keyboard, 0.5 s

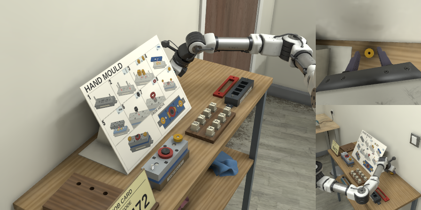R 9 857 1479, -56 82 16, 27 0 96, 50. Camera 894, 0 55 84, 100 1 0

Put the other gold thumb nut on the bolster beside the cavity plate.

> a1 f16 x40
